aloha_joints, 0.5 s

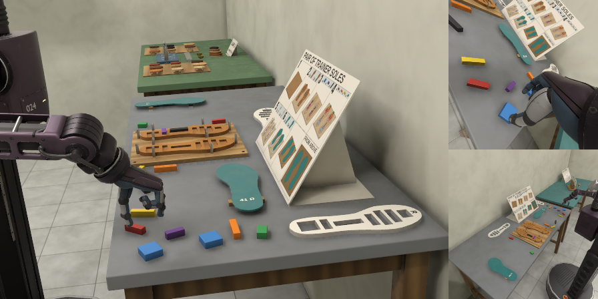R joints 82 73 -88 86 110 -53 -38, 510 -345 75, 0 1 -100, 74 68 0, 32, tips 13 9 105, 12 69 105, 5 37 62, -8 34 56, -18 32 50. Torso joints 605. Base. Camera 825 -1136 502, -19 92 -34, 98 18 -5
[1.437, 1.270, -1.540, 1.495, 1.923, -0.930, -0.663, 0.39, 0.013, 0.009, 0.105, 0.012, 0.069, 0.105, 0.005, 0.037, 0.062, -0.008, 0.034, 0.056, -0.018, 0.032, 0.050, 0.605, 0.000, 0.000, 0.000]

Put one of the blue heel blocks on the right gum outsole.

[1.426, 1.268, -1.537, 1.468, 1.925, -0.923, -0.678, 0.39, 0.013, 0.008, 0.105, 0.012, 0.069, 0.105, 0.005, 0.037, 0.062, -0.008, 0.034, 0.056, -0.017, 0.032, 0.050, 0.605, 0.000, 0.000, 0.000]
